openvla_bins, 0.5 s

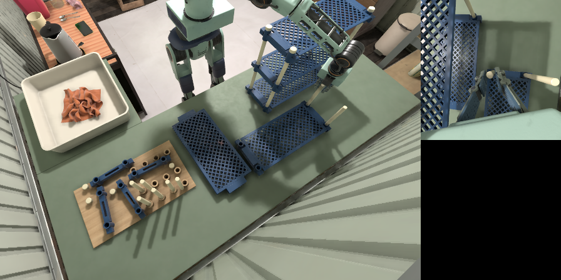R 512 -244 963, 19 14 97, 78 57 -24, 23. Base. Camera 1738, 1 -41 -91

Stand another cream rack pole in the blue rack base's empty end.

128 128 127 128 128 128 56 128 128 128
